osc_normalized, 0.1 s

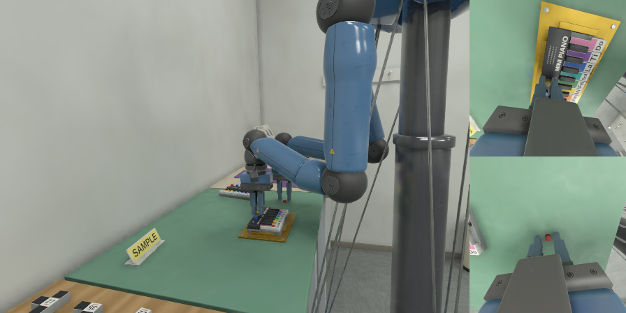R 292 -224 822, 0 0 -100, -100 0 0, 26. L 334 36 852, 0 0 -100, -100 -1 0, 12. Base. Camera 95 885 1161, 34 -93 -15, -94 -33 -5

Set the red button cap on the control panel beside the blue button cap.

[0.002, 0.000, -0.013, -0.002, 0.014, 0.000, 0.86, -0.003, -0.002, -0.003, 0.000, 0.000, 0.000, 0.86, 0.000, 0.000, 0.000]
